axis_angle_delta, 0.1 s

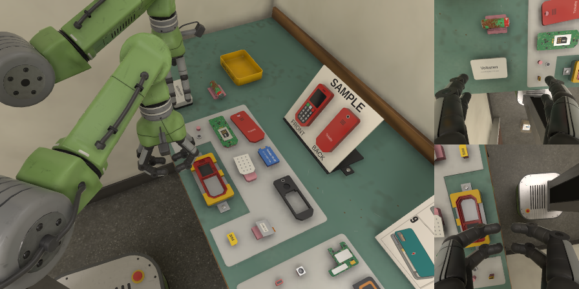R 352 131 58, -1 -19 -98, -100 4 0, 14, tips 18 -16 130, 18 14 130, -18 14 130, -18 -14 130. L 419 366 104, 0 0 -100, 0 -100 0, 126, tips 18 74 147, 18 -74 147, -18 -74 147, -18 74 147. Base. Camera 342 -250 605, 18 59 -79, 95 -31 -1

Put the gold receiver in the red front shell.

right position: -0.7 0.4 -0.4; rotation: -0.20 0.10 0.97 2.3; gripper: 1.5; thumb: 0.0 0.0 0.0; index: 0.0 0.1 0.0; middle: 0.0 0.1 0.0; ring: 0.0 -0.1 0.0
left position: 0.0 0.0 0.0
